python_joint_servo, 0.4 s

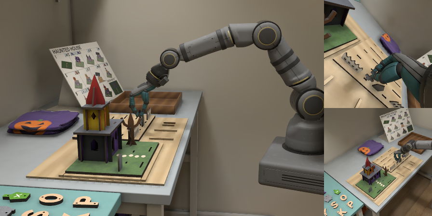R joints -22 27 -3 83 0 33 2, 586 192 74, 0 0 -100, 96 29 0, 0, tips 13 33 104, 18 45 105, 3 45 105. Torso joints 401. Base. Camera -58 1367 415, 42 -88 -23, -90 -43 -1
arm.servo_j([-0.377, 0.478, -0.060, 1.449, 0.008, 0.571, 0.039])
arm.gripper.move(0.000)
arm.move_thumb(0.013, 0.033, 0.104)
arm.move_index(0.018, 0.045, 0.105)
arm.move_middle(0.003, 0.045, 0.105)
torso.move(0.401)
base.move(0.000, 0.000, 0.000)

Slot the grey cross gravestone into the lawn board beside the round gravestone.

arm.servo_j([-0.402, 0.432, -0.064, 1.283, -0.011, 0.782, 0.069])
arm.move_thumb(0.014, 0.039, 0.103)
arm.move_index(0.017, 0.042, 0.104)
arm.move_middle(0.004, 0.043, 0.104)
